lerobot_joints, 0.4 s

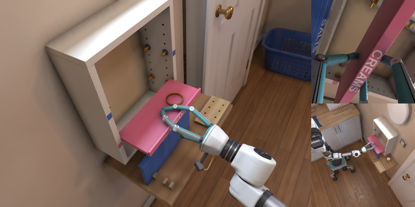R joints -5 -6 11 92 -54 17 51, 649 -273 220, 99 3 12, -11 -3 99, 3, tips 0 -16 198, 4 3 199, -3 3 200. Torso joints 434. Base. Camera 326 82 759, 49 -49 -72, -77 -62 -10
{"j1.pos": -4.8, "j2.pos": -5.6, "j3.pos": 11.1, "j4.pos": 91.7, "j5.pos": -53.7, "j6.pos": 17.1, "j7.pos": 50.8, "grip.pos": 2, "thumb_x.pos": 0.0, "thumb_y.pos": -15.7, "thumb_z.pos": 197.9, "index_x.pos": 3.9, "index_y.pos": 2.8, "index_z.pos": 198.6, "middle_x.pos": -2.7, "middle_y.pos": 2.8, "middle_z.pos": 199.6, "t1.pos": 434.0, "forward.pos": 0.0, "left.pos": 0.0, "turn_left.pos": 0.0}

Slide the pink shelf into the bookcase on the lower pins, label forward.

{"j1.pos": -2.9, "j2.pos": -3.2, "j3.pos": 10.0, "j4.pos": 89.6, "j5.pos": -53.1, "j6.pos": 17.1, "j7.pos": 52.3, "grip.pos": 30, "thumb_x.pos": 0.0, "thumb_y.pos": 15.4, "thumb_z.pos": 184.8, "index_x.pos": -33.7, "index_y.pos": -19.2, "index_z.pos": 174.6, "middle_x.pos": 37.1, "middle_y.pos": -21.5, "middle_z.pos": 173.1, "t1.pos": 434.1, "forward.pos": 0.0, "left.pos": 0.0, "turn_left.pos": 0.0}
